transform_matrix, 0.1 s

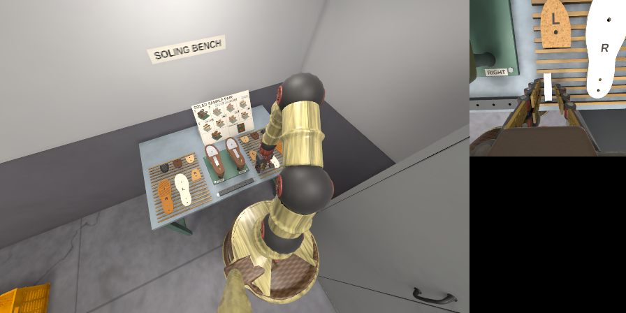R 407 -198 32, 0 0 -100, 0 -100 0, 31. Base. Camera 39 160 957, 48 -22 -85, -41 -91 0
matrix: 1.000 0.002 -0.001 0.407 0.002 -1.000 0.003 -0.198 -0.001 -0.003 -1.000 0.032; gripper: 0.031
base: 0.000 0.000 0.000

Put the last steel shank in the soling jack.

matrix: 1.000 0.002 0.000 0.407 0.002 -1.000 0.003 -0.198 0.000 -0.003 -1.000 0.030
